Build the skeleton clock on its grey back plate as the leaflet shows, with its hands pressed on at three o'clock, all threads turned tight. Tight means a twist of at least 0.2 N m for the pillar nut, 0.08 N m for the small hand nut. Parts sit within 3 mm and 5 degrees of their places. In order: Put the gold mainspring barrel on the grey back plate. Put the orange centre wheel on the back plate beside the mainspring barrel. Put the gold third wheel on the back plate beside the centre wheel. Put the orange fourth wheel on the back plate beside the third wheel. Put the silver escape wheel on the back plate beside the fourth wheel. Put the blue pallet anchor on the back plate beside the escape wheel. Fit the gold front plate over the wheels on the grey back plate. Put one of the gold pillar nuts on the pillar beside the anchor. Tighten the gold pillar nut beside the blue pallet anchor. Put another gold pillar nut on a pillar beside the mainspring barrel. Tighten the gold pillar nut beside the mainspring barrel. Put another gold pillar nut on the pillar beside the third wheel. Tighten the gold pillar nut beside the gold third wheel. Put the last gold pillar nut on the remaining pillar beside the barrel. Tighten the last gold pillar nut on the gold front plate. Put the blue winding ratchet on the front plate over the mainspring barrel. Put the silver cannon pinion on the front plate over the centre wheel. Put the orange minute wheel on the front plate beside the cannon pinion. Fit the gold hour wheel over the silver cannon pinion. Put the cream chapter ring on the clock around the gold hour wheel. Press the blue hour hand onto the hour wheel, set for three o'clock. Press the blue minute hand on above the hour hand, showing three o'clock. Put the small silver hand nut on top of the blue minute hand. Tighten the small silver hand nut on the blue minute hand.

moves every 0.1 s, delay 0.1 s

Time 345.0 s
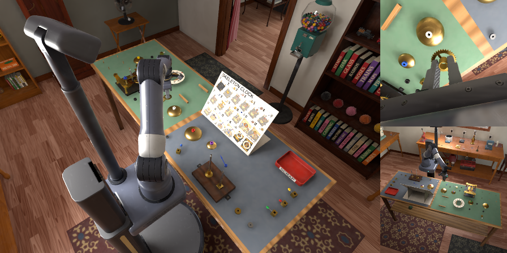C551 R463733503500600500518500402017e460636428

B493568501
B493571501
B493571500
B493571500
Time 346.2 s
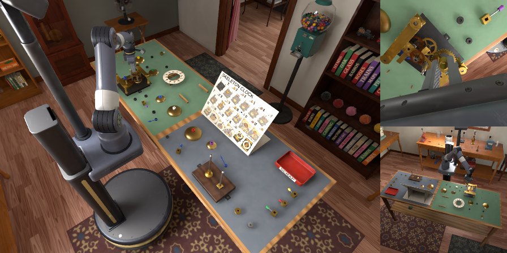C551 R405733566500600500518500402017e403635490

B497530500
B498521500
B499513500
B499506500
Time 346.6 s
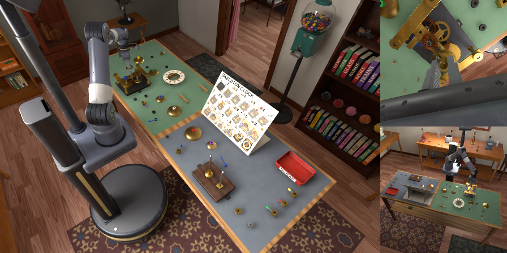C551 R396733575500600500518500402017e394635500

hold
hold
hold
hold
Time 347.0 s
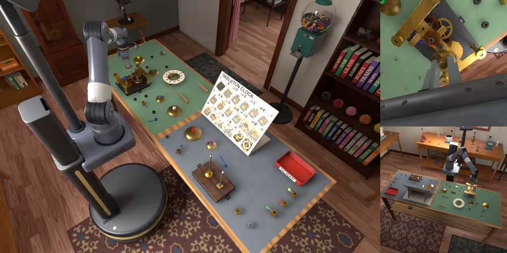C551 R395733577500600500518500402017e393635501

hold
hold
hold
R501508502
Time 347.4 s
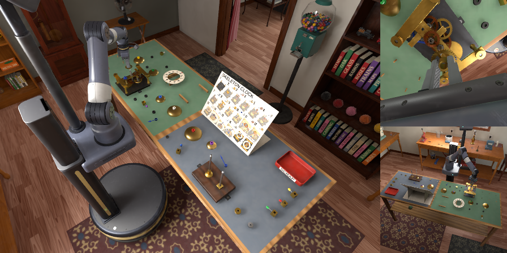C551 R395733576500600500518500402017e393635501

R502514505
R501511504
hold
R500500498
